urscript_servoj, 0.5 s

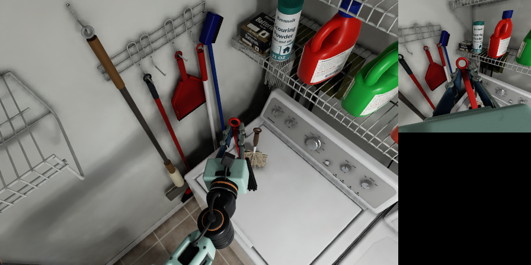R joints -34 -12 -24 109 -112 -28 -90, 554 201 562, 75 61 -25, 66 -73 20, 19. Torso joints 446. Camera 317 -57 1177, 22 45 -86, 77 -62 -13
servoj([-0.6008, -0.2172, -0.4168, 1.9062, -1.9524, -0.4837, -1.5788])
rq_move(221)
set_torso([0.446])

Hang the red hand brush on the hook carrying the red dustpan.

servoj([-0.5496, -0.0452, -0.1735, 1.5799, -2.3977, -0.6348, -1.0864])
rq_move(252)
